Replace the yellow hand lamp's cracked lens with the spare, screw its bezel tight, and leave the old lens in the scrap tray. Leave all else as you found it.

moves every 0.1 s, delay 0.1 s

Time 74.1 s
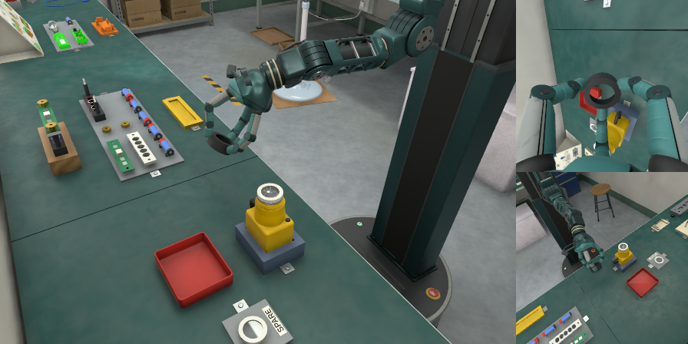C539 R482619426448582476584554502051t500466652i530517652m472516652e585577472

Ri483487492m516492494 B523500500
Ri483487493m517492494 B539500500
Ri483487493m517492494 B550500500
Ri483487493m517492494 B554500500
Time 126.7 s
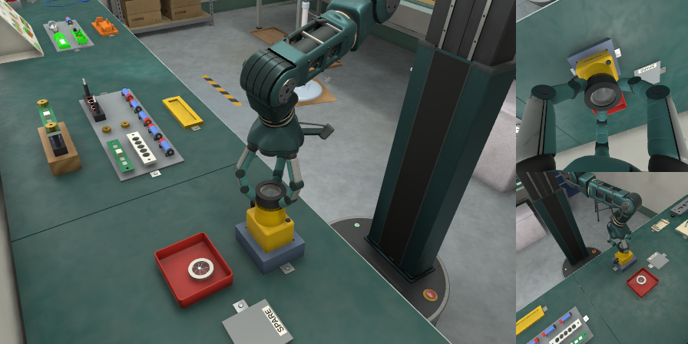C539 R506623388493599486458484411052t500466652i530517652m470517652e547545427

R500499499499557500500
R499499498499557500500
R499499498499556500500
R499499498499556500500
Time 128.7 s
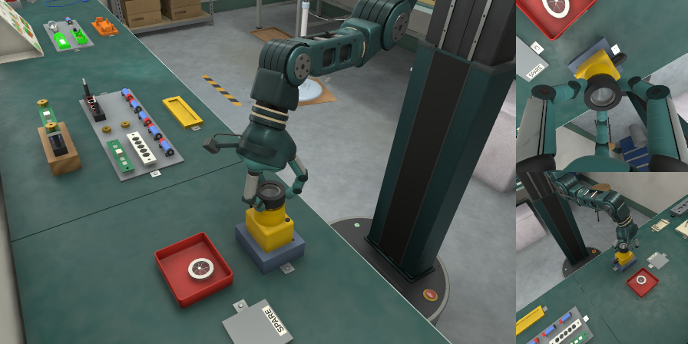C539 R506623388508599513554485583052t500466652i530517652m470517652e557562441

R500499501500498500500t500503499i496498499m504498499
Rt500499500i501500500m499500500
R500499500501497500500t500499500
R500499500500491500500t500498500i501501500m499501500
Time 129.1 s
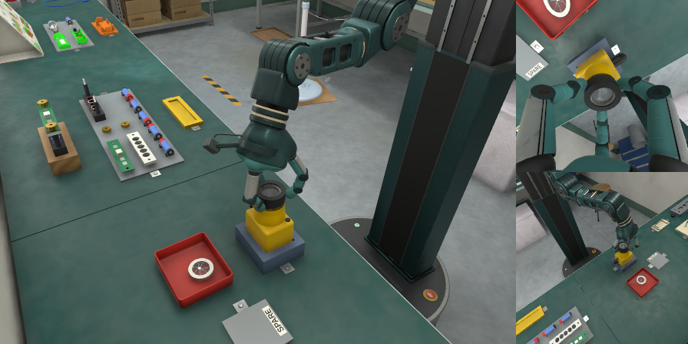C539 R506623388508599513552485584055t500465652i531518652m468518652e557562442

R500500500500482500500t500498500i502501500m499501500
R501500500500471500500t500496500i504502500m497502500
R501500500500462500500t500497500i503502500
R501500500500454500500
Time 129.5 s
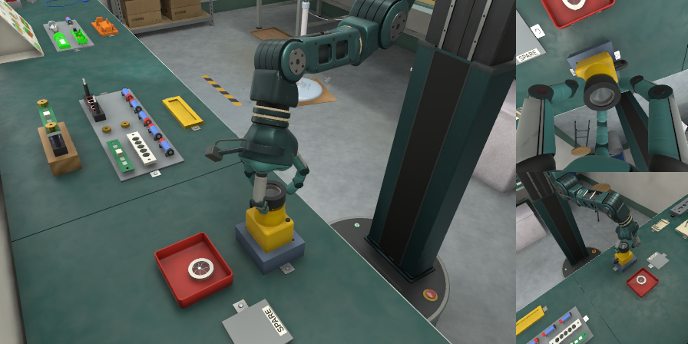C539 R506622388502599515517485597062t500461652i534520652m466520652e556561441

R501501500500447500500t500499500
R501500500500444500500t500499500
R501500501500444500500t500499500
R500499501500444500500t500499500
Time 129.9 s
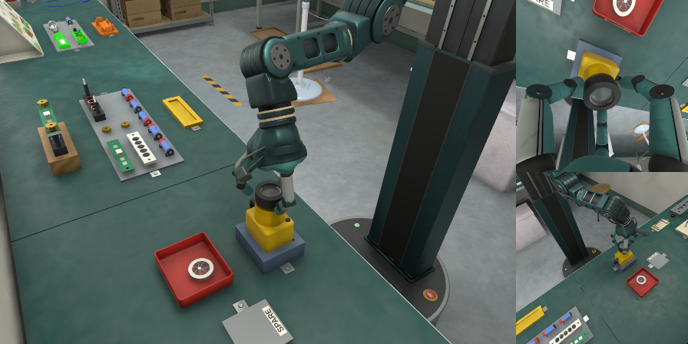C539 R506623388492599513453484587064t500460652i535520652m465520652e552558440

R500500501500443500500i501500500
R500500500500444500500
R501500500501444500500
R500499501501444500500
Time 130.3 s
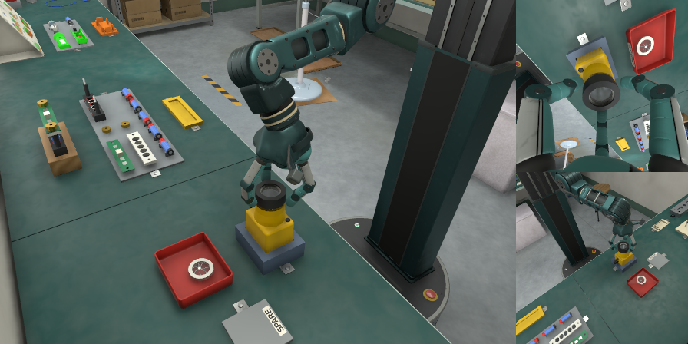C539 R506623388484599503405484526065t500459652i535520652m465520652e547551435

R500499501501443500500
R500500501500444500500
R500500500500444499500
R499500500500444500500
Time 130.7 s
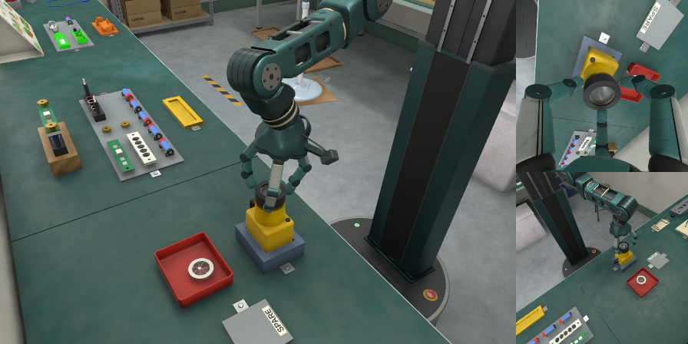C539 R506623388486599491415483450065t500459652i535520652m465520652e544545429

R499499500500443500500
R500500501501444500500
R500499500501444501500
R500500500500444501500
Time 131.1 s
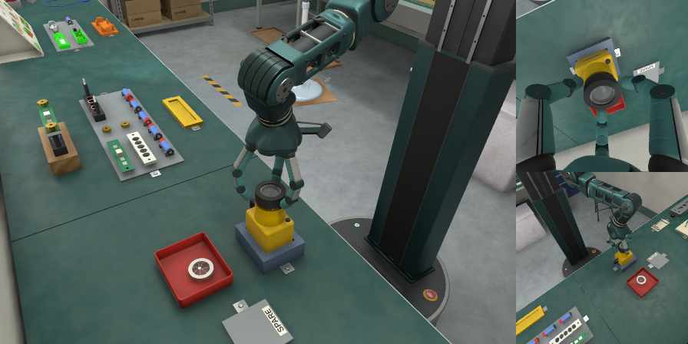C539 R506622388498599484487484402065t500459652i535520652m465520652e548546427

R500500500500443500500
R499500500501444500500
R499500499501445501500
R499501499500449501500
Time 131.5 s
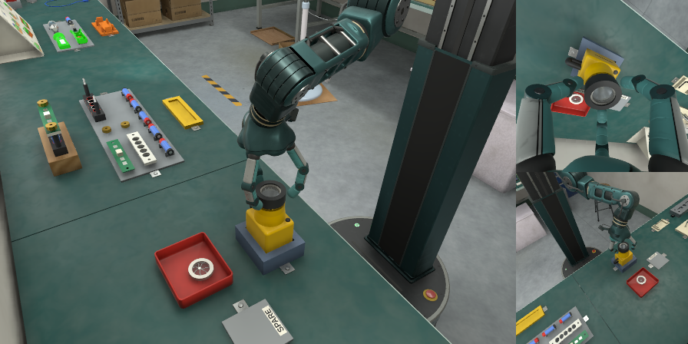C539 R505622388510599488561484423065t500459652i535520652m465520652e554553431

R500501500500456500500
R500500500500466500500
R500500500500475500500
R500500500500486500500
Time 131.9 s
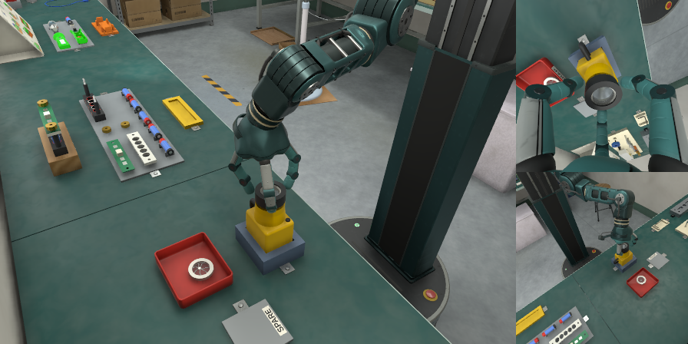C539 R505623388514599494590485460065t500459652i535520652m465520652e556557434

hold
hold
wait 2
R501500500500501500500t500502500i498499500m502499500
R501500500500502500500t500504500i496498500m504498500
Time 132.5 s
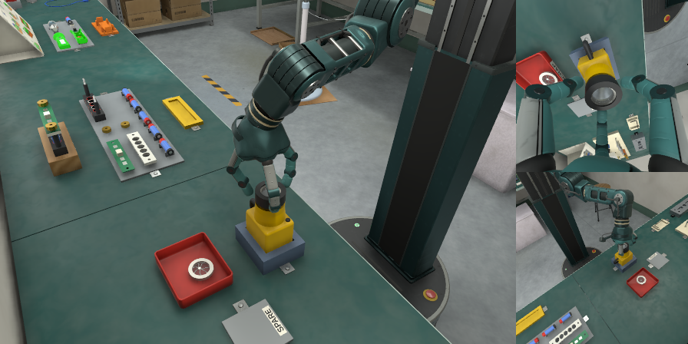C539 R505623388515599495593485467065t500459652i535520652m465520652e557558435

Rt500504500
R500500500500501500500t500504500i496498500m504498500
Rt500504500i496498500m504498500
R500500500500502500500t500501500i498499500m502499500
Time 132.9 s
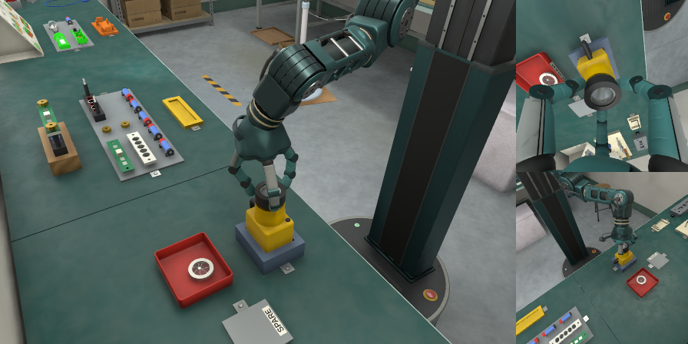C539 R506623388514599495593485466056t500464652i532518652m469518652e557558435

R500500500500509500500t500504499i493496498m507496498
R500500500500518500500t500509497i487492495m513493495
R500500501500529500500t500511497i485491495m515492495
R500500501500538500500
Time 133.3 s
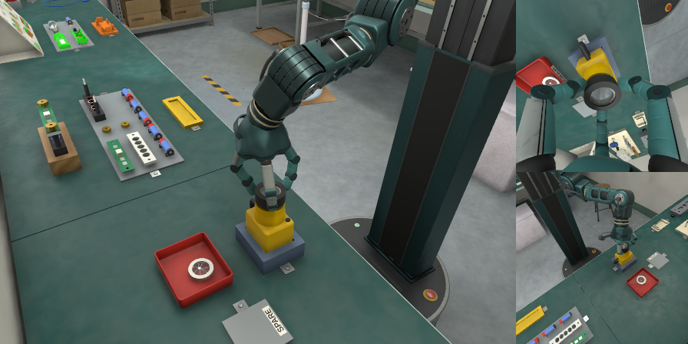C539 R506623388513599492585485450053t500465652i530518652m471517652e556556433

R501499501500547500500t500510497
R501499501500553500500
R501500500499556499500
R501500500499556499500
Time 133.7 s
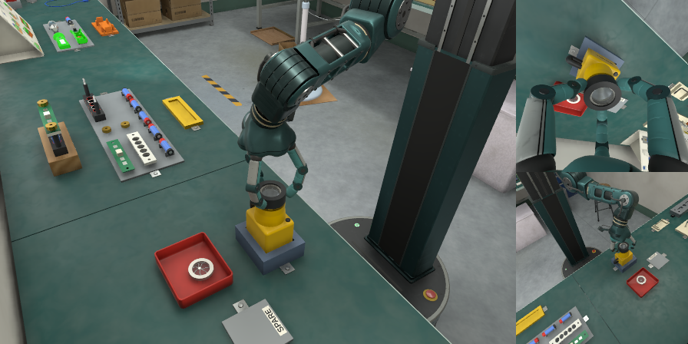C539 R506623388505599485534484407052t500466652i530517652m471517652e551550429

R501499500500556500500
R501499499500556500500
R500500499500556500500
R500499499500556500500
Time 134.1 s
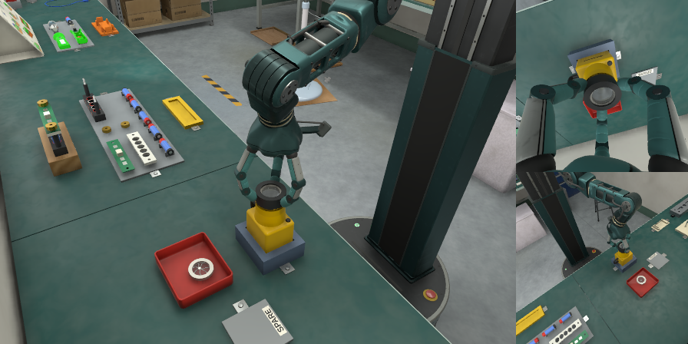C539 R506623388493599486457484411052t500465652i530517652m471517652e546544427

R500499499499556500500
R499500498499557500500
R499500498499557500500
R499500499499556500500
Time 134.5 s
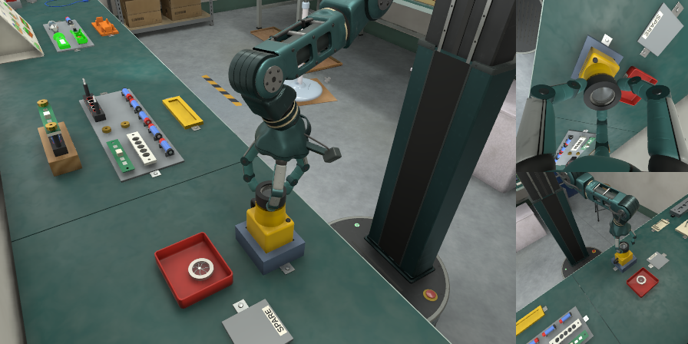C539 R506623388485599495406484469052t500465652i530517652m471517652e544545430

R500500499499556500500
R499500498499556500500
R499500499500556500500
R499500499500556500500
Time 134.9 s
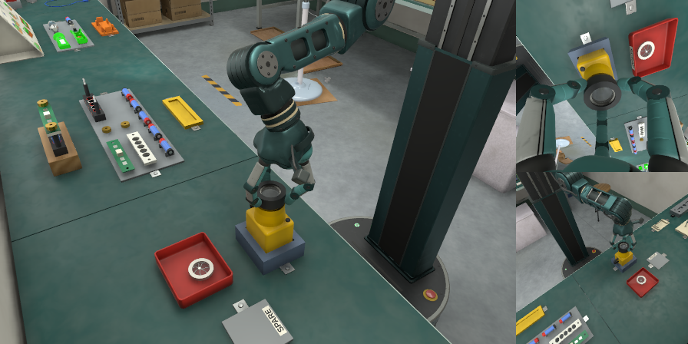C539 R506623388486599507412484546052t500465652i530517652m471517652e548552436

R499500499500557500500
R499500500499557500500
R499500500500556501500
R499500500500555501500
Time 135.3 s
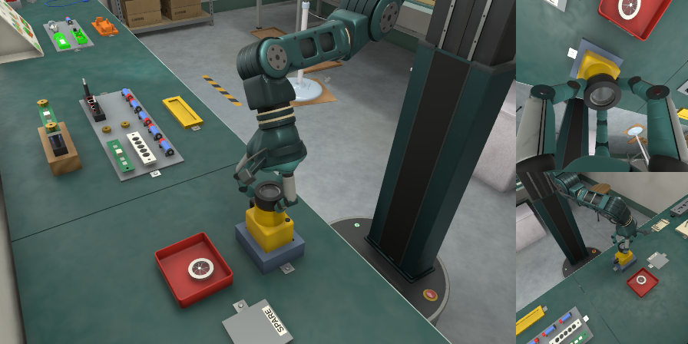C539 R506623388495599515463485592052t500465652i530517652m471517652e552557439

R499500500500550501500
R499500500499544500500
R499500500500535500500
R499500500500525500500
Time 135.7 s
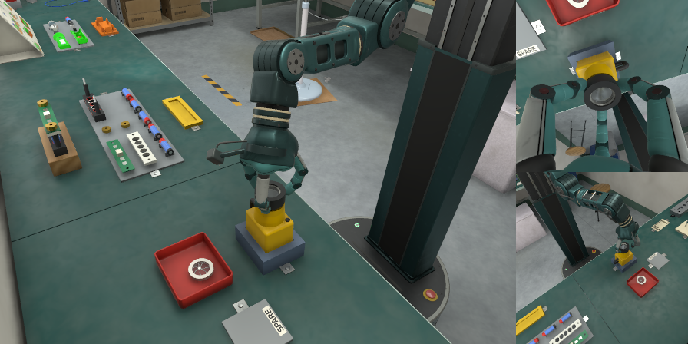C539 R506623388506599514538485591052t500466652i530517652m471517652e557562442

R500500500500513500500
R500500500500505500500
hold
hold
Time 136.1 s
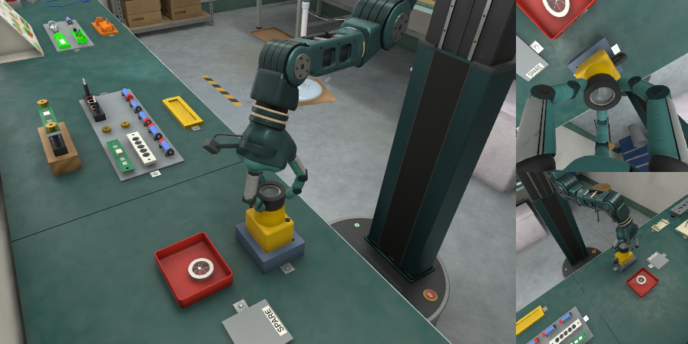C539 R506623388509599513553485583052t500466652i530517652m471517652e557562441

R500499500500499500500t500508498i490493497m510493497
R500499500500498500500t500503499i496498499m503498499
Rt500499500i501500500m499500500
R500500500500498500500t500499500m499501500
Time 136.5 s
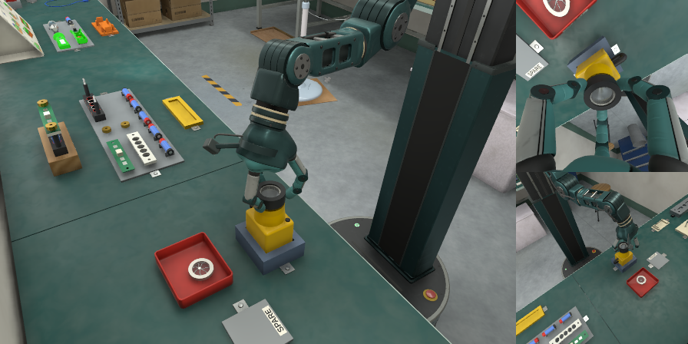C539 R506623388508599513552485584054t500465652i531518652m470517652e557562441

R500500500500491500500t500498500i501501500m499501500
R500500500500482500500t500498500i502501500m498501500
R500500500500471500500t500496500i503502500m497502500
R501500500500463500500t500498500
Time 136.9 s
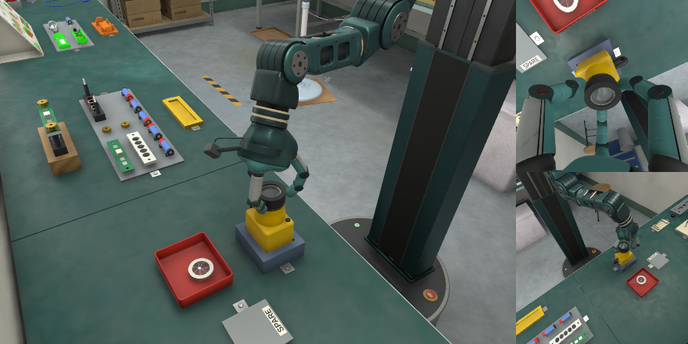C539 R506623388505599515531485594060t500462652i533519652m467519652e556561441

R501500500500454500500t500498500m497502500
R501500501500448500500m498501500
R501500501500445500500t500499500
R501500501500444500500t500499500
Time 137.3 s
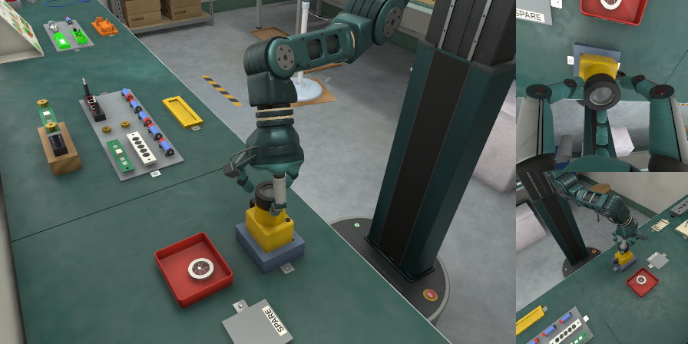C539 R506623388495599515472484595064t500460652i535520652m465520652e553559440

R500500500500444500500
R500500500500444500500
R500500500500444500500
R500499501500444500500
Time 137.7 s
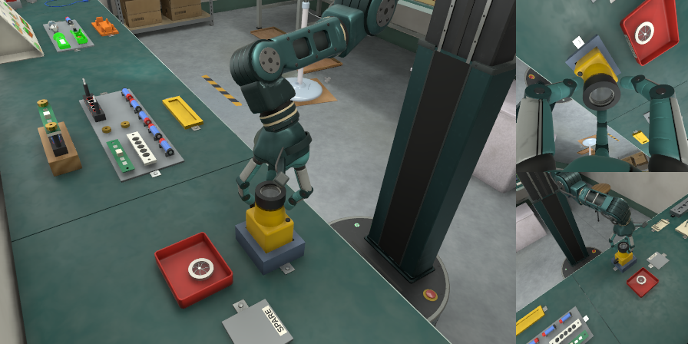C539 R506623388485599506408484537065t500459652i535520652m465520652e547551435

R500499501500444500500
R500500501500445500500
R500500500501445500500
R500500500501444500500
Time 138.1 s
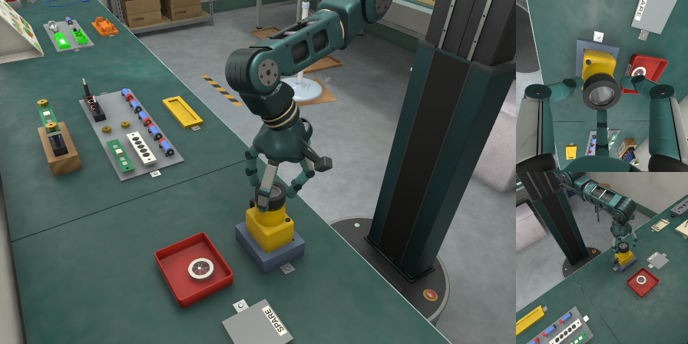C539 R506623388485599493410484461065t500459652i535520652m465520652e544544429

R500499500500444500500
R500500501500445500500
R500500501500445500500
R499499500500444500500
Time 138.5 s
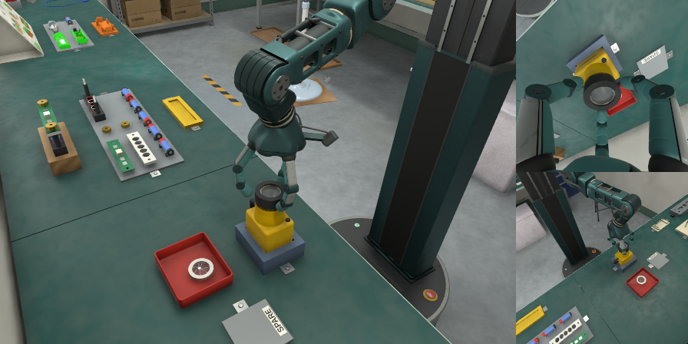C539 R506623388494599485465484408065t500459652i535520652m465520652e546544427

R499500500501444500500
R499500499501444501500
R500501499500444501500
R500500500500444500500
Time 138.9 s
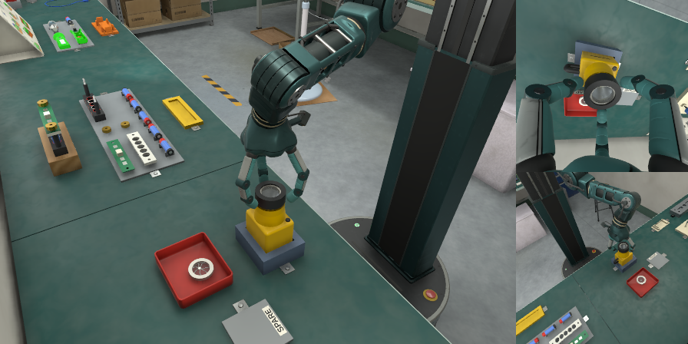C539 R506623388505599485533484407065t500459652i535520652m465520652e550549428

R500500500500444500500
R500500500500445501500
R500500500500450501500
R500500499500457500500
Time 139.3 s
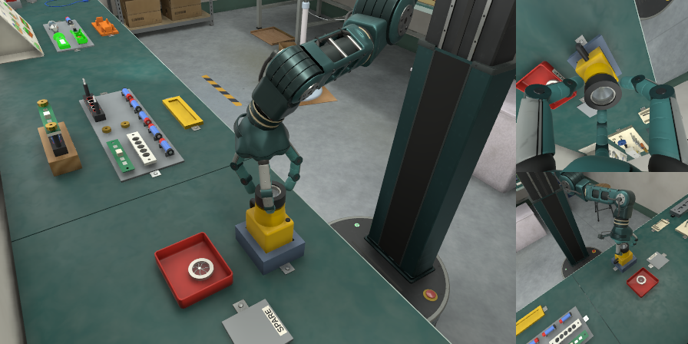C539 R506623388514599494592484465065t500459652i535520652m465520652e557558435

R499500499500466500500
R500500500500476500500
R500500501500487500500
hold
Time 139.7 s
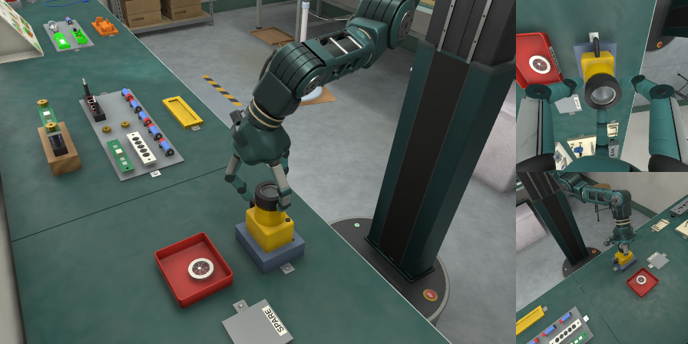C539 R506623388516599500599484500065t500459652i535520652m465520652e558560437

hold
hold
R500500500500501500500t500504500i496498500m504498500
R500500501
R500500501500502500500t500504500i496498500m504498500
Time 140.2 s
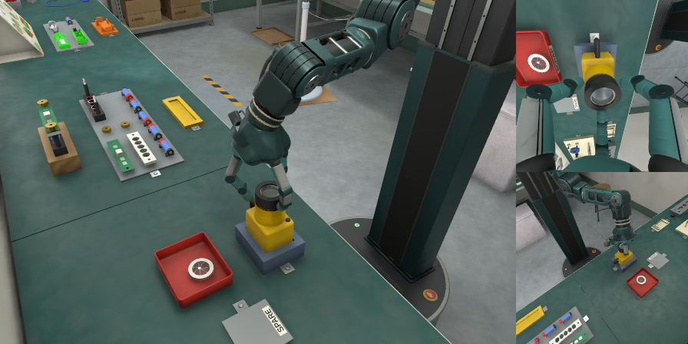C539 R506623388516599500599484501059t500462652i533519652m467519652e558560437

Rt500504501i496498500m504498500
Rt500504501m500500501
R500500500500502500500t500501500i496498499m504498499
R500500500500509500500t500510496i485492494m516491494
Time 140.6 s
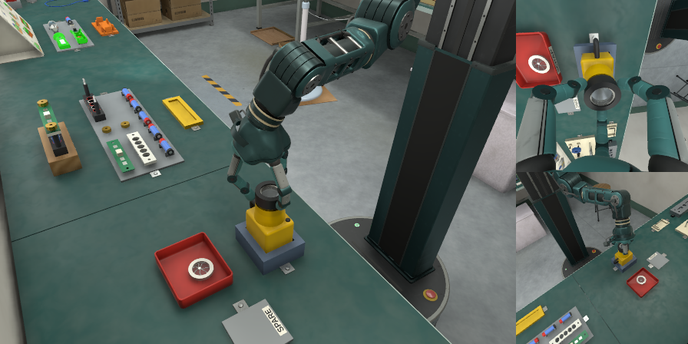C539 R506623388516599500599484498055t500465653i530518653m468519653e558560437

R500500500500518500500t500518493i476486489m526485488
R500500500500528500500t500520492i474485488m527485488
R500499501500538500500t500520492i473484487m528484487
R501499501500547500500
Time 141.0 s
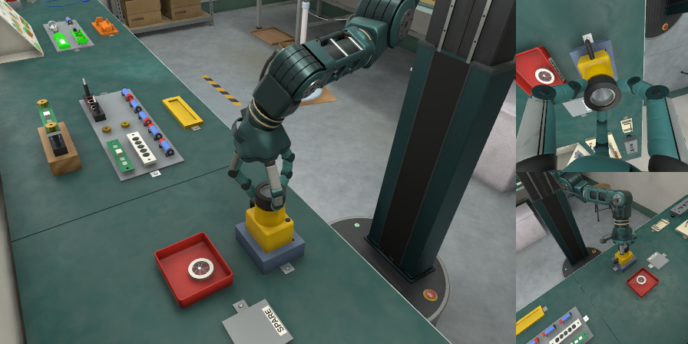C539 R506623388514599494591484462051t500467651i529517652m470518652e557558435

R501499501500553500500
R501499500500556500500
R501499500500556500500
R500499500500556500500
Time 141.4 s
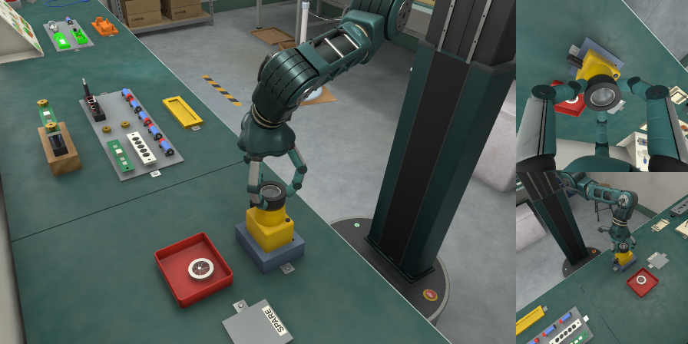C539 R506623389506599485539484409051t500467651i529517652m470517652e552552430

R500499500499556499500
R500499499499557499500
R500499499500557500500
R500499499500556500500
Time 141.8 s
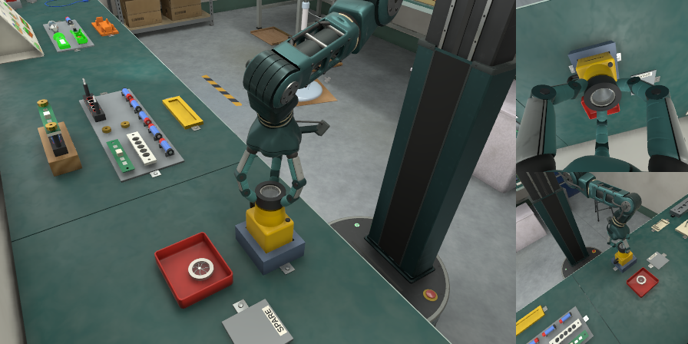C539 R506623388495599485471484406051t500467651i529517652m470517652e548546427

R500499499499556500500
R499499499499557500500
R499499499499557500500
R499499499499557500500
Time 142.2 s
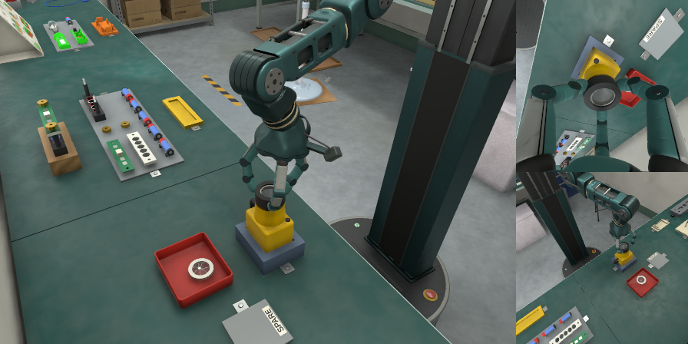C539 R506623388486599494412485455051t500467651i529517652m470517652e544543428

R498499499499557500500
R498499499499557500500
R498500499499557501500
R499500499499557501500
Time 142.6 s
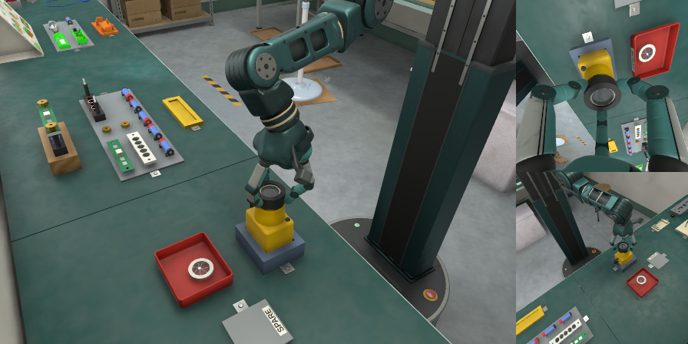C539 R506623388486599506406485532051t500467651i529517652m470517652e545549433

R498500500499557501500
R498500500499557501500
R498500500499557501500
R498500500499552501500
